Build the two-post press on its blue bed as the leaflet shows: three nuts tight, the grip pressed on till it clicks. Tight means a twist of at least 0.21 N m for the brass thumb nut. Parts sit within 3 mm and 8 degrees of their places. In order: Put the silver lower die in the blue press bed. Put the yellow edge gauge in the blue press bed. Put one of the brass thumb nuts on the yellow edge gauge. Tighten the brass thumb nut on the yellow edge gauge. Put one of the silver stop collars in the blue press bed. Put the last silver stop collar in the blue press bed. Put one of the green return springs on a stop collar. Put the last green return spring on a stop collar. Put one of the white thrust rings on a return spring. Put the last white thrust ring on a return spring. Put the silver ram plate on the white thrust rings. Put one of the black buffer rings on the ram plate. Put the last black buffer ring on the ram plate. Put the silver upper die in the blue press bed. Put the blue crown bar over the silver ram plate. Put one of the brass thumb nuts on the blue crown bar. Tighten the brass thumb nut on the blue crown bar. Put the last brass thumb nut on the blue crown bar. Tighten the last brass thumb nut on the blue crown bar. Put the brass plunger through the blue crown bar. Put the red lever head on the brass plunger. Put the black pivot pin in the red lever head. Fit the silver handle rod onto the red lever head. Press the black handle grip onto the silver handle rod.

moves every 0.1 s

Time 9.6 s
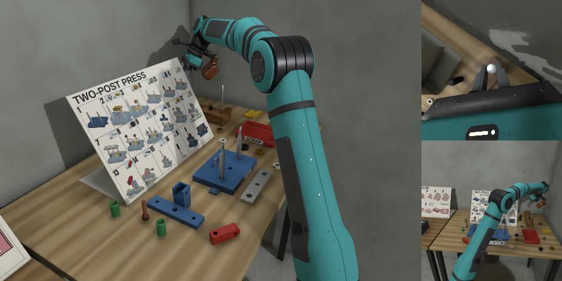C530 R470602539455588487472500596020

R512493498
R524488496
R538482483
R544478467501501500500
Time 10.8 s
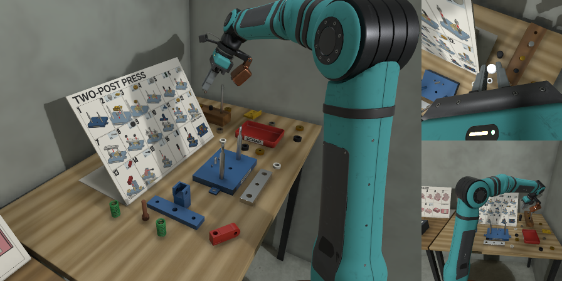C530 R497591497452588498495500600020

R521496427500514499500
R520498427500514499500
R520500426500515500500
R520503426500515500500
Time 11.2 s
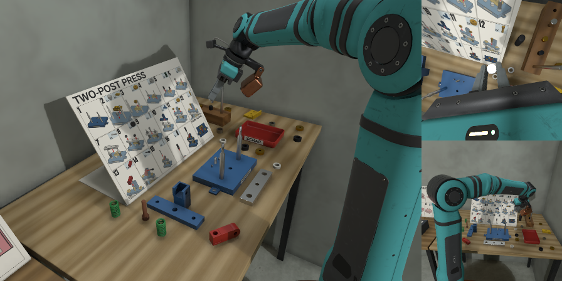C530 R502590477453588504509500600020

R519506427500514500500
R519510427500514500500
R518514428499514500500
R518519429499514500500
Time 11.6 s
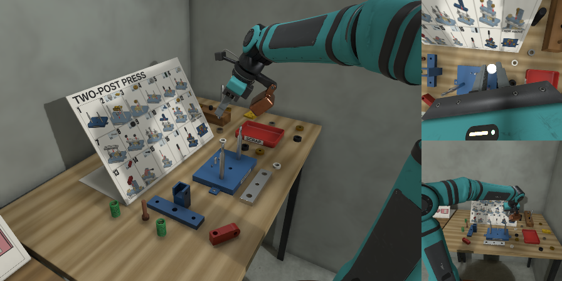C530 R508593454454588512525500597020

R518527433499514500500
R517535437500515499500
R516545448500515499500
R515553459500514499500
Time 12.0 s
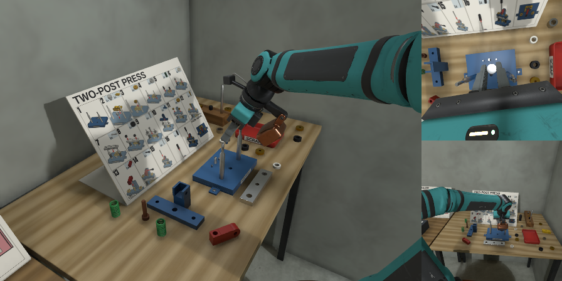C530 R513603434457588519540500592020

R512551474500511500500
R509544486500508500500
R505528494
hold
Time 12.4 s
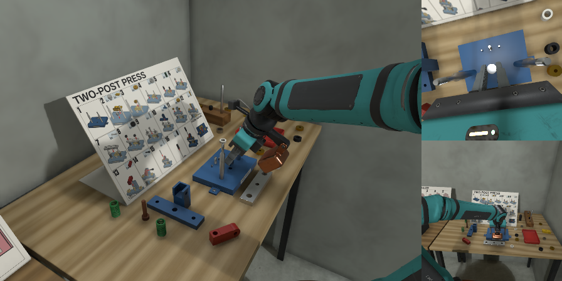C530 R515619428459588524549500587020

hold
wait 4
R501499500
R501500501
hold
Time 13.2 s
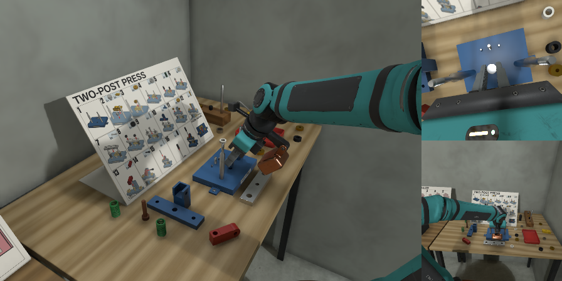C530 R516620428459588524550500587020

hold
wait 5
R502500500
R502501501
R502503501
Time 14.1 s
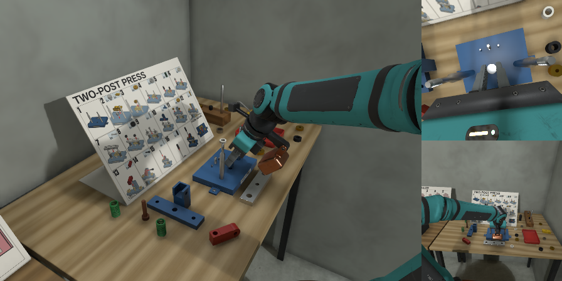C530 R516620428459588524550500587020

R502504501500501501500
R501505500
R501505500
R501506500500500500500
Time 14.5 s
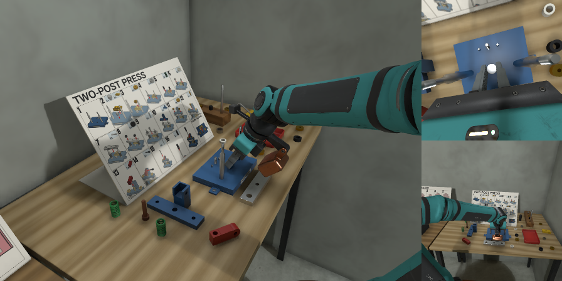C530 R516622428459588524550500586020

R501506500
R501505500
hold
hold
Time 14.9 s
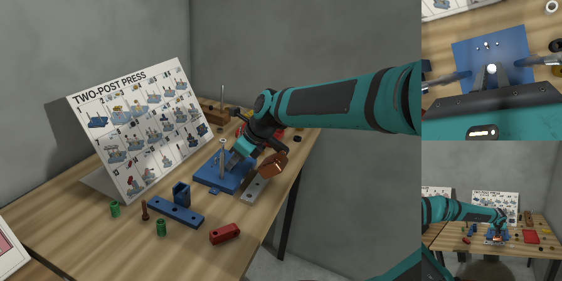C530 R516624428459588524550500587020

hold
R501499499500500500515
R501499499500500500511
hold
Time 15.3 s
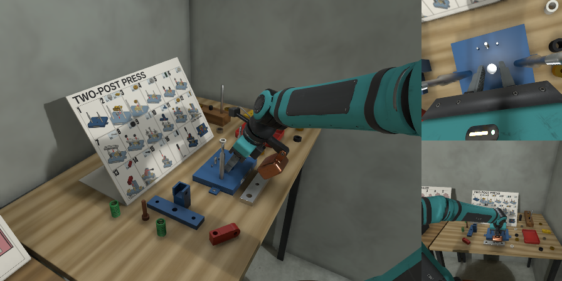C530 R516624428459588524550500587031

hold
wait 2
R501490500
R500481500500499500506
R499470499499492499500
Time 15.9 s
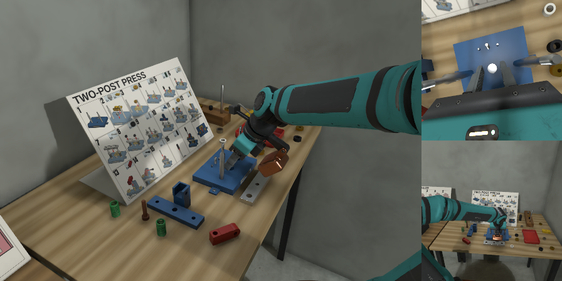C530 R516621428459588524550500587037

R498463498499485498506
R497459498499479497500
R497457499499476497506
R498456501499475496500
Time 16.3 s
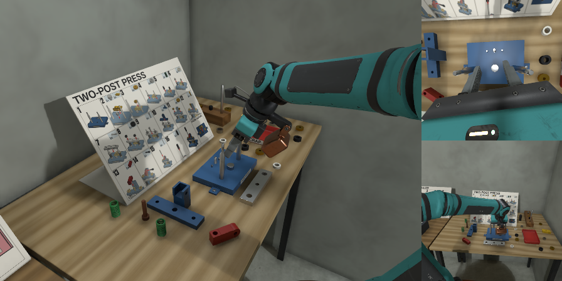C530 R515608428458590514530500595048

R498457503499474496506
R499457506499474496500
R500458509499474496505
R502459513499474496500
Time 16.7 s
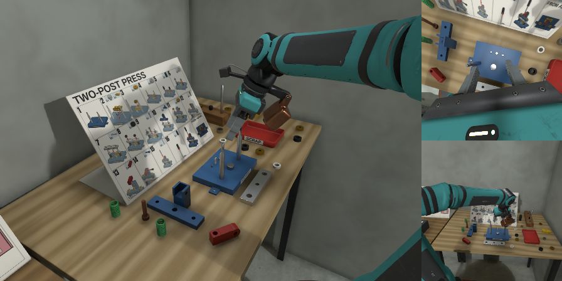C530 R514597429460592503506500600059

R503461516500475496506
R505464521500475496500
R507468525501475496506
R508473530501474497500
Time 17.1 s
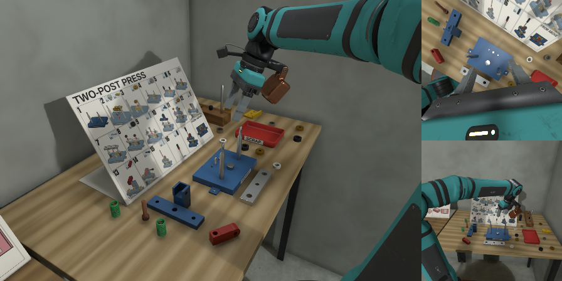C530 R516584437466594491475500597071

R509477533501474497505
R511483536501474497500
R512487538502475496504
R513492539502475496500
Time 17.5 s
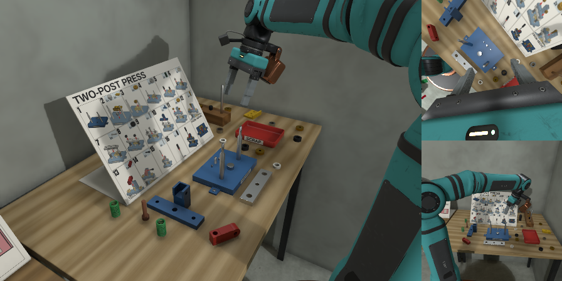C530 R519579448473595484449500586080

R514496540503475496500
R514501540503475497500
R514504540503475497500
R514506540503475497500
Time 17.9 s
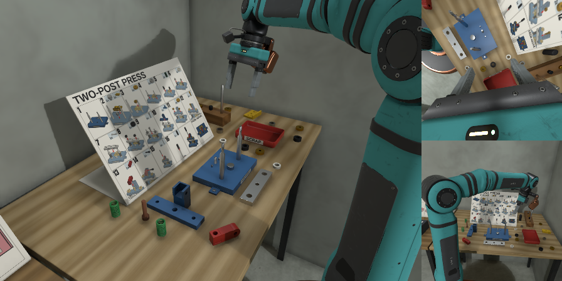C530 R523579461481596480427500568080

R514508540503474497500
R515510539504474498500
R515512539504474498500
R515513538504475498500
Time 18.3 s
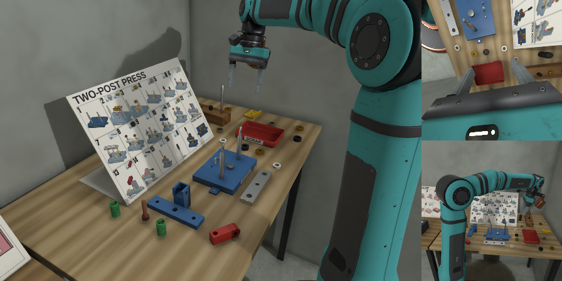C530 R528583474490597480411500545080

R514514538504475498500
R514516538505475499500
R514517538505475499500
R514517537505475499500
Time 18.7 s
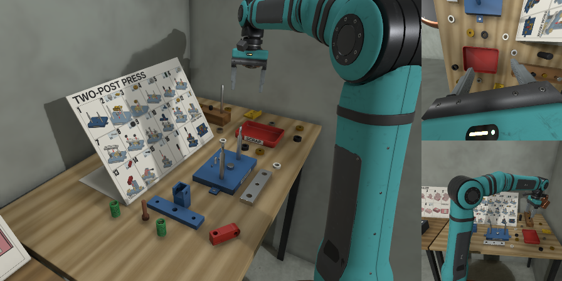C530 R532588486496598482402500519080

R514518537505475499500
R513519537505475500500
R513520537504474500500
R513521536504474501500
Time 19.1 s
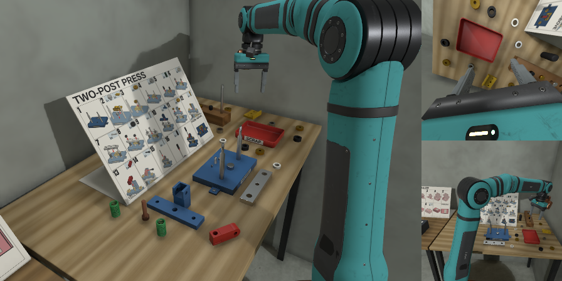C530 R536594498501599486400500491080

R513522535504474501500
R513523535505475501500
R512523534505475501500
R512524534505475502500
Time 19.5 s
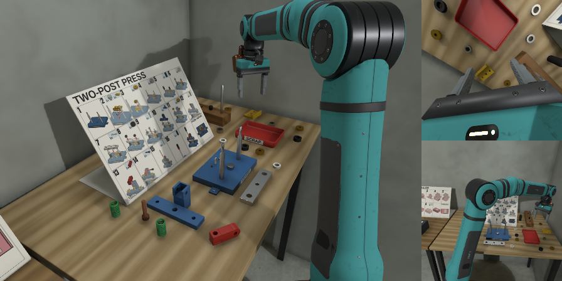C530 R540602509503600491407500464080

R512525533505475502500
R511526533504475502500
R511527531504475502500
R510529530504475503500
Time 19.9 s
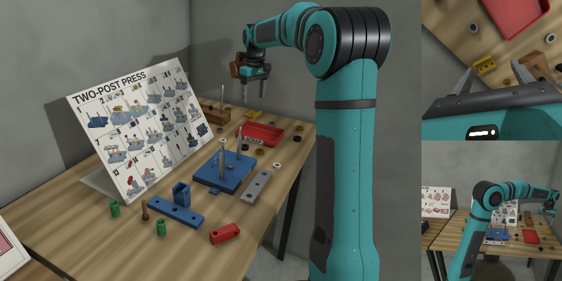C530 R543611520502600496420499440080

R510530527504475503500
R507529521503479503500
R505525513502484502500
R502517507
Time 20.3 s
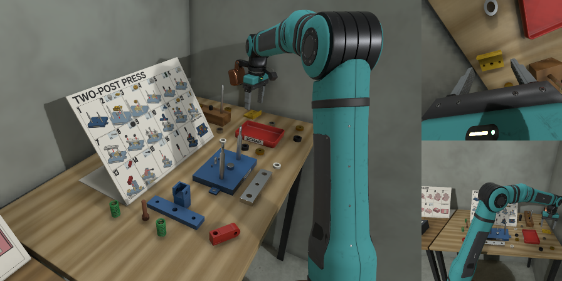C530 R546620527500600499436499424080

hold
R501502500501498500500
hold
hold
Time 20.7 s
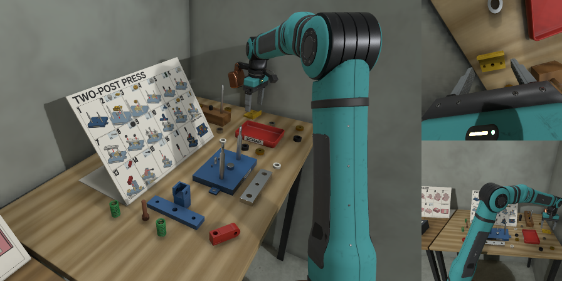C530 R546622527500600500438500422080

hold
hold
hold
hold
R500498498
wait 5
R501509499500501500500
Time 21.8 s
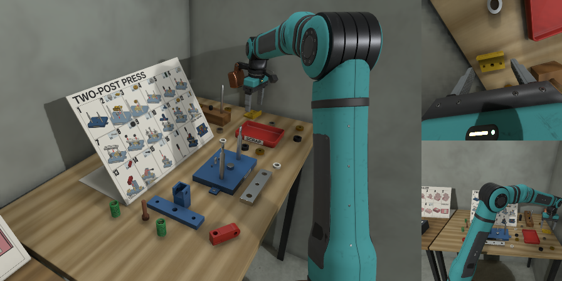C530 R546621527500600500438500422080

R501518499500502500500
R501524499
R500522500
R500515499
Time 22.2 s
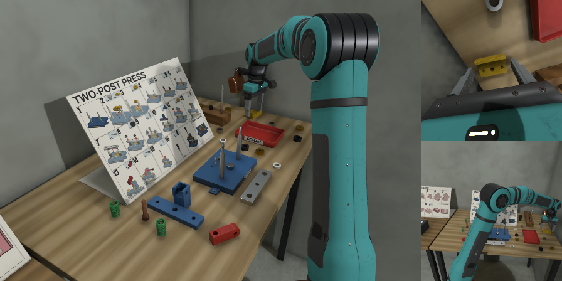C530 R546628527500600500436500423080

hold
hold
R501499499500500500460
R501499499500500500460
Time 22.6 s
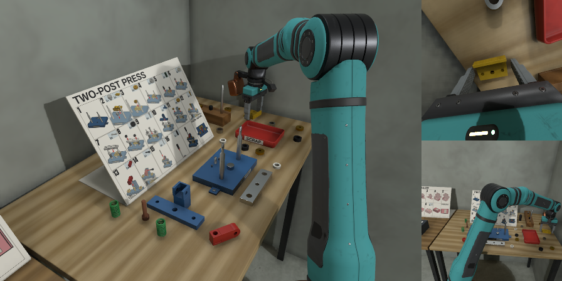C530 R546630527500600500436500423080

R501498499500500500460
R501498499501500500460
R501498499501500500490
R501498499500500500490
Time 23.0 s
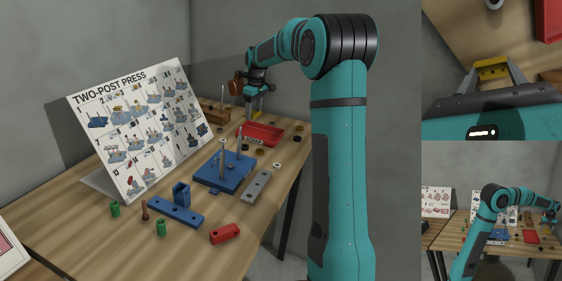C530 R546630527500600500436500423063

R500499499500500500490
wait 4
R501490499
R501480499
R501466499
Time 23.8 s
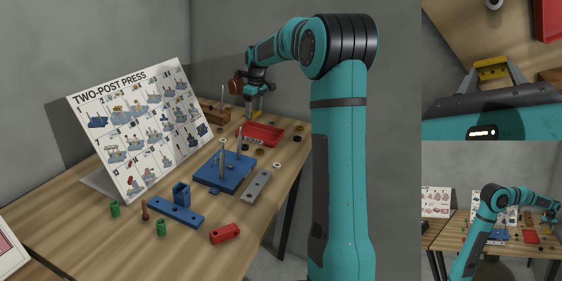C530 R546628527500600500436500423063

R501459499
R501461499
R501468500
R501480499
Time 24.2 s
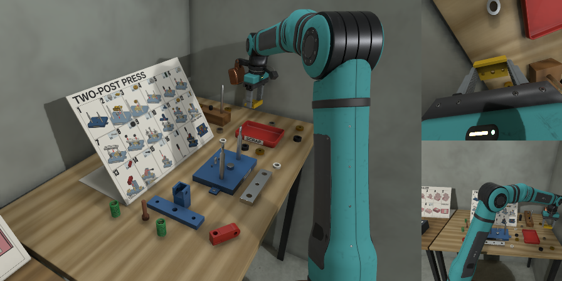C530 R546617527500600500436500423063

hold
R500495499
hold
hold
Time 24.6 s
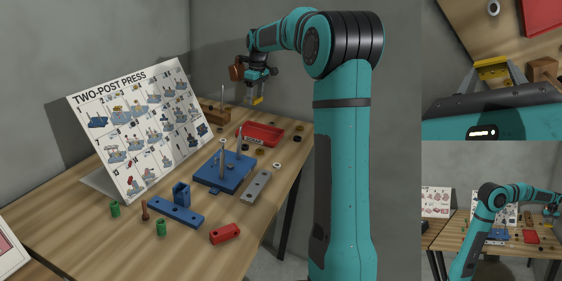C530 R546615527500600500436500423063

hold
R502493487500499501500
R502488474500498501500
R499481455500497500500
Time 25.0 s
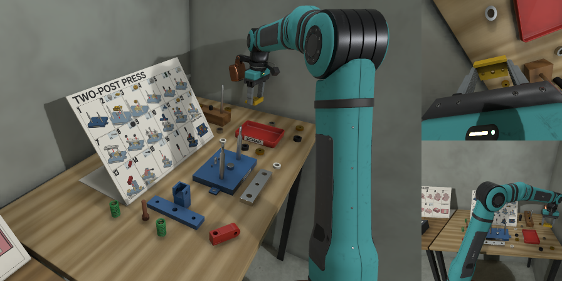C530 R546613523500600500437500422063

R494478441500496500500
R487479431500495500500
R482482427500495500500
R478485426500495500500
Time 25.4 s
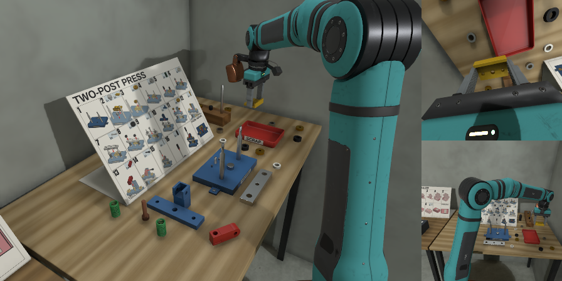C530 R542607502500600501441501419063

R476488427500495500500
R473490427499495500500
R471492427499495501500
R469494428499495501500
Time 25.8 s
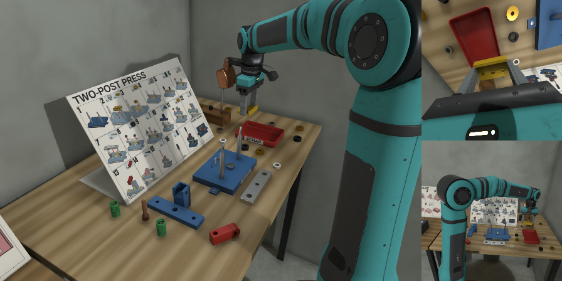C530 R533605480500600500446500416063

R468497428499495501500
R467499429500495500500
R466502429
R465505430
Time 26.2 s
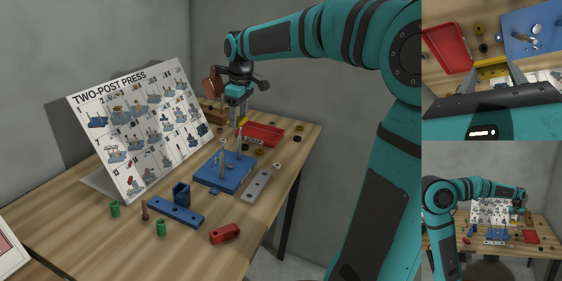C530 R522605458501600501450501413063

R465509431
R465517434499500501500
R468524440
R476530455
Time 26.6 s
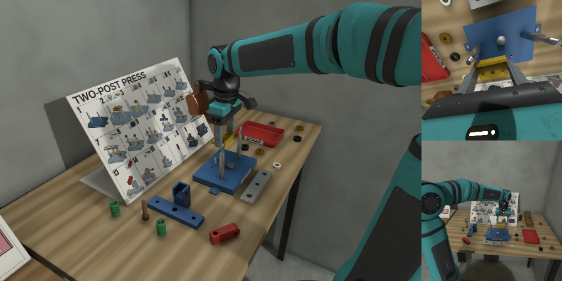C530 R511611438501600500450501413063

R485530471
R492523486
hold
R499504498
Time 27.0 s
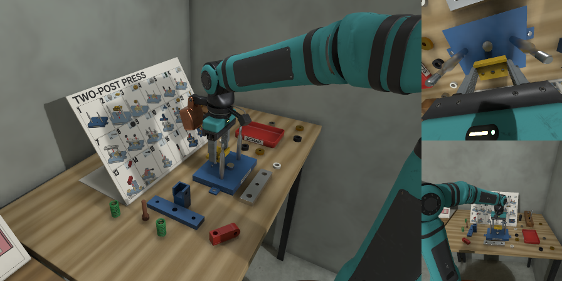C530 R508618433500600500450500413063

hold
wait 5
R501500499
R501502499500499499500
R501504499
